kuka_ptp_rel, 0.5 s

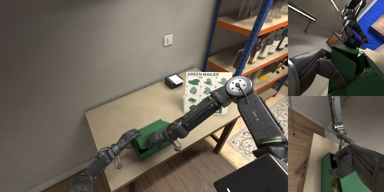R joints 109 28 -132 116 35 -20 72, 464 2 911, 9 12 -99, 53 83 15, 27, tips 12 20 104, 17 59 105, 3 59 105, -11 60 102, -23 60 92. L joints 81 34 -124 69 41 55 41, 567 59 899, 17 -78 -61, -13 59 -79, 69, tips 12 -1 104, 17 -80 106, 4 -84 105, -11 -85 103, -23 -84 88. Torso joints 711. Base. Camera 106 198 1672, 66 -31 -68, -48 -87 -8

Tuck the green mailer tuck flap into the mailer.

R: PTP_REL {A1 -22.75, A2 6.14, A3 16.92, A4 4.97, A5 -27.96, A6 -21.63, A7 13.45}
R: GRIP(26.8)
R: SET_little({little_x -1.0, little_y 0.1, little_z -0.2})
L: PTP_REL {A1 0.50, A2 -1.40, A3 1.56, A4 -2.73, A5 -9.35, A6 0.04, A7 7.28}
L: GRIP(80.4)
L: SET_thumb({thumb_x 4.0, thumb_y 1.5, thumb_z 0.3})
L: SET_index({index_x 1.0, index_y -1.9, index_z -1.1})
